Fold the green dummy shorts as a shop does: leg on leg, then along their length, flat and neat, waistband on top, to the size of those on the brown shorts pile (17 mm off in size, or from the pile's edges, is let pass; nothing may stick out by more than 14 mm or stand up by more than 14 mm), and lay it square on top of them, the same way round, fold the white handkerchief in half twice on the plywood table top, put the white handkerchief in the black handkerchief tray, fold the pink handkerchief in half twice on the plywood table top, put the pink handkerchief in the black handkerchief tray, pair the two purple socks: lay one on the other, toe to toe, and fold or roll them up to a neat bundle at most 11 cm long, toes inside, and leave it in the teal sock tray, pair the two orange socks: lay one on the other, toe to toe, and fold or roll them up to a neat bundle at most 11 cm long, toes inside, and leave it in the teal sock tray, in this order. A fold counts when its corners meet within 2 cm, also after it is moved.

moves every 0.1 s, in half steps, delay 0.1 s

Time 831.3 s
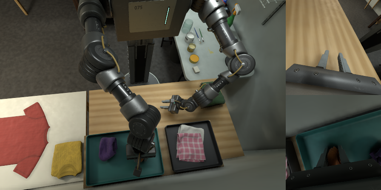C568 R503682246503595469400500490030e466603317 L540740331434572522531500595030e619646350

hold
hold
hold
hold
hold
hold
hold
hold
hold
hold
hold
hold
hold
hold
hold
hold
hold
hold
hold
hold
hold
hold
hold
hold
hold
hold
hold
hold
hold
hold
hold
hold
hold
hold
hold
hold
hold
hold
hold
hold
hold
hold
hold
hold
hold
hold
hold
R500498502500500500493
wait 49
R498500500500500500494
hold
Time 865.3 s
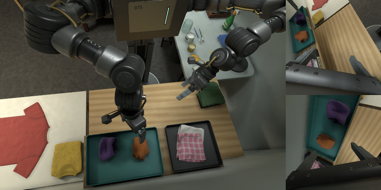C568 R494656273504595470439526575110e440577324 L548657318448582474540550577109e636587367

L504474491
L501490498498500499500
hold
hold
hold
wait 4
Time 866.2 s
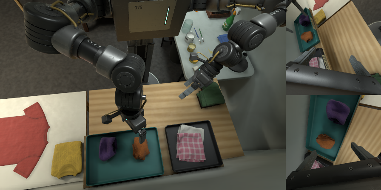C568 R494656273504595470439526575110e440577324 L549652317450582472542551575109e635582369

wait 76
R489496515500498500500
R479492532500496502500
R463488551500492502500 L498500500
R453486566503490503500
R444486572503488503500
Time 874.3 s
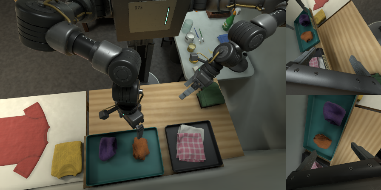C568 R491654278504595470437525573110e434575325 L549652316450582472542551575109e635582369

R442488573503488503500e434476532
R444490570505488503500e440466540
R442492571507488504500e443466542
R441494569509490504500e441478536
R439496567509490504500e439490534
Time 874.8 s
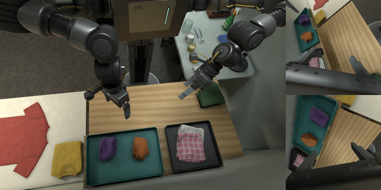C568 R477652297504596473429522567110e418569334 L548652316450582472542551575109e635582369

R437498568509490504500
R435498566507490504500
R435496566507490504500
R436496564507490504500
R445498551507492504500
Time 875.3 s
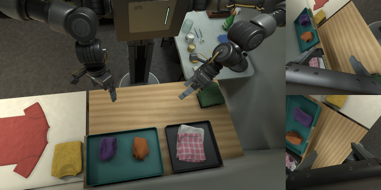C568 R461651313503598479423515561110e401568343 L548652316450582472542551575109e635582369

R460500537505494503500
R480500518
R493500506502498501500
hold
hold
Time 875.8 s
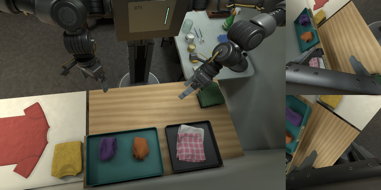C568 R452651322502598483419512558110e393569349 L548652317450582472542551575109e635582369

hold
hold
hold
hold
hold
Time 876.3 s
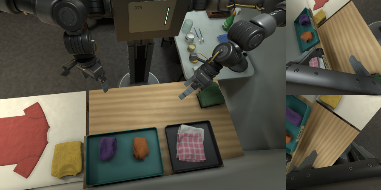C568 R452651322502599483419511558110e393569349 L548652317450582472542551575109e635582369

hold
hold
hold
hold
hold
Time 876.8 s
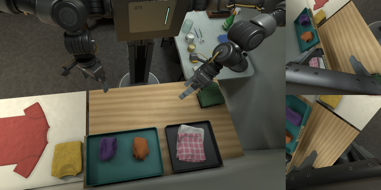C568 R453651322502599483419511558110e393569348 L549652317450582472542551575109e635582369

hold
hold
hold
hold
hold
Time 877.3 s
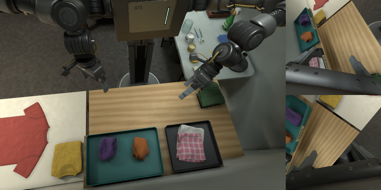C568 R452651322502599483419511558110e393569348 L548652317450582472542551575109e635582369

done
